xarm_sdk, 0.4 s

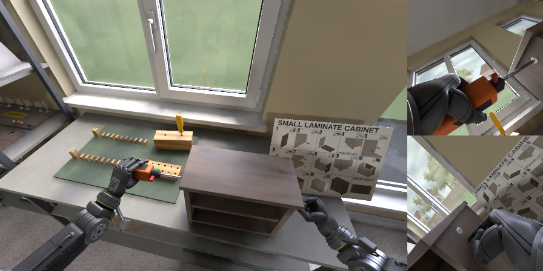R 425 -181 931, 17 99 0, 99 -17 0, 0, tips 18 36 68, 15 37 103, 5 36 63, -8 33 56, -19 32 50. L 433 279 955, 89 -31 -33, -33 5 -94, 25, tips 12 -16 106, 18 -61 108, 4 -46 101, -12 -45 98, -25 -64 93. Base. Head 12 42. Camera 134 19 1406, 73 15 -67, 21 -98 0
right.set_servo_cartesian([425.4, -180.9, 930.5, 94.5, -90.0, 165.7])
right.set_gripper_position(0)
right.move_thumb(17.9, 36.5, 67.6)
right.move_index(15.4, 37.0, 103.5)
right.move_middle(5.1, 36.4, 62.8)
right.move_ring(-8.1, 33.5, 55.7)
right.move_little(-18.8, 32.1, 49.8)
left.set_servo_cartesian([433.4, 279.4, 954.6, -109.2, -3.1, -108.2])
left.set_gripper_position(263)
left.move_thumb(11.7, -16.0, 105.8)
left.move_index(17.9, -60.8, 107.8)
left.move_middle(4.0, -46.3, 100.7)
left.move_ring(-12.4, -44.6, 97.6)
left.move_little(-25.5, -64.0, 92.7)
base.move(0.0, 0.0, 0.0)
head.move(11.9, 42.0)

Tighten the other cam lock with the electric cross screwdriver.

right.set_servo_cartesian([425.0, -178.5, 929.9, 17.6, -89.9, 242.6])
right.move_thumb(18.4, 37.9, 67.1)
right.move_index(15.2, 38.4, 103.6)
right.move_middle(5.3, 36.7, 63.1)
right.move_ring(-8.2, 33.2, 55.7)
right.move_little(-18.8, 32.1, 49.7)
left.set_servo_cartesian([433.5, 274.1, 955.5, -109.4, -3.0, -108.2])
left.set_gripper_position(104)
left.move_thumb(10.2, -39.3, 102.7)
left.move_index(17.9, -44.6, 103.9)
left.move_middle(4.2, -32.9, 92.1)
left.move_ring(-8.8, -33.0, 90.8)
left.move_little(-24.2, -64.4, 92.8)
base.move(0.0, -0.1, 0.0)
head.move(11.8, 42.0)
